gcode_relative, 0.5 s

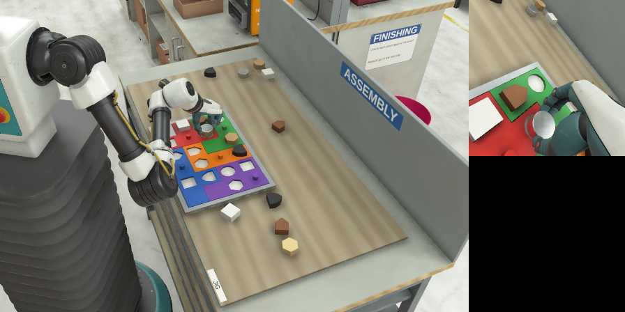R 341 -378 56, 0 0 -100, 82 -57 0, 36, tips 15 21 124, 24 71 125, 7 72 125, -10 43 56, -22 41 51. Base. Camera -797 -688 1021, 72 14 -68, 19 -98 0

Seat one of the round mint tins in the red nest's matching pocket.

G91 G1 X2.3 Y0.1 Z-1.6 A0.0 B0.0 C0.0 S21.1
